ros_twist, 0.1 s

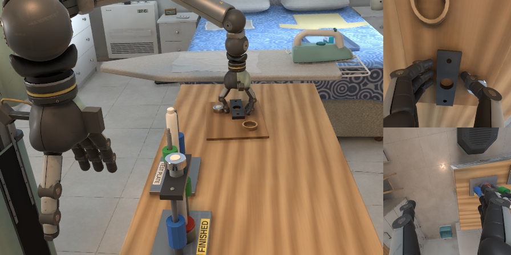R 433 -440 1161, 0 0 -100, 0 100 0, 126, tips 0 -75 145, 23 74 147, 0 74 147, -23 74 147. L 580 416 888, 1 -1 -100, -98 -17 -1, 55, tips 0 37 145, 23 -35 146, 0 -36 147, -23 -35 147. Base. Camera 699 -846 1494, -20 86 -47, 98 19 -6

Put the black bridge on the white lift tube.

right_twist: {linear: {x: 0.000, y: 0.000, z: 0.000}, angular: {x: 0.00, y: 0.00, z: 0.00}}
right_gripper: {position: 0.126}
right_thumb: {thumb_x: 0.000, thumb_y: 0.000, thumb_z: 0.000}
right_index: {index_x: 0.000, index_y: 0.000, index_z: 0.000}
right_middle: {middle_x: 0.000, middle_y: 0.000, middle_z: 0.000}
right_ring: {ring_x: 0.000, ring_y: 0.000, ring_z: 0.000}
left_twist: {linear: {x: 0.000, y: 0.000, z: 0.000}, angular: {x: 0.00, y: 0.00, z: 0.00}}
left_gripper: {position: 0.051}
left_thumb: {thumb_x: 0.000, thumb_y: -0.035, thumb_z: -0.001}
left_index: {index_x: 0.000, index_y: 0.034, index_z: 0.000}
left_middle: {middle_x: 0.000, middle_y: 0.028, middle_z: 0.000}
left_ring: {ring_x: 0.000, ring_y: 0.034, ring_z: 0.001}
cmd_vel: {linear: {x: 0.000, y: 0.000}, angular: {z: 0.00}}
